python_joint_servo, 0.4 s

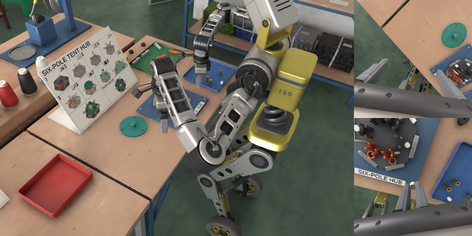R joints 84 20 -91 118 -96 90 69, 313 -17 103, -1 -1 -100, 49 -87 0, 12. L joints 124 95 -98 129 -75 112 -106, 271 377 240, 0 0 -100, 60 -80 0, 110. Torso joints 389. Base. Camera -110 1018 997, 32 -63 -71, -87 -48 4
right.servo_j([1.471, 0.343, -1.585, 2.055, -1.670, 1.579, 1.203])
right.gripper.move(0.012)
left.servo_j([2.171, 1.656, -1.716, 2.245, -1.313, 1.953, -1.852])
left.gripper.move(0.110)
torso.move(0.389)
base.move(0.000, 0.000, 0.000)

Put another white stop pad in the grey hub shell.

right.servo_j([1.425, 0.124, -1.621, 1.775, -1.726, 1.534, 1.146])
right.gripper.move(0.000)
left.servo_j([2.172, 1.655, -1.716, 2.246, -1.312, 1.952, -1.850])
